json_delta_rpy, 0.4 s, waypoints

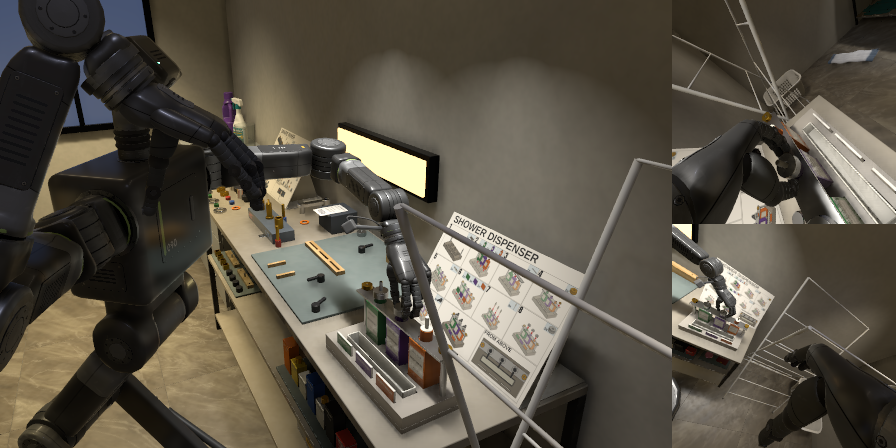R 322 -344 548, 0 0 -100, 89 45 0, 96, tips 15 -12 123, 21 106 124, 4 106 125, -13 107 122, -28 104 102. L 519 94 166, 0 1 -100, -54 84 0, 40, tips 15 -19 124, 23 -74 125, 7 -74 125, -10 -41 66, -22 -39 60. Base. Camera 596 -845 736, -21 90 -37, 98 22 -2

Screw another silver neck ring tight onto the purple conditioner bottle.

{"right": {"position": {"x": 0.1, "y": 0.0, "z": 0.0}, "thumb": {"thumb_x": 0.0, "thumb_y": 0.1, "thumb_z": 0.0}}, "left": {"position": {"x": -0.9, "y": -0.4, "z": -0.3}, "rotation": {"roll": -0.2, "pitch": 0.1, "yaw": 35.7}, "grip": 0.41, "thumb": {"thumb_x": -0.2, "thumb_y": 0.0, "thumb_z": 0.0}, "index": {"index_x": 0.0, "index_y": -0.1, "index_z": 0.0}, "ring": {"ring_x": 0.0, "ring_y": -0.1, "ring_z": -0.2}, "little": {"little_x": 0.2, "little_y": 0.2, "little_z": -0.5}}}
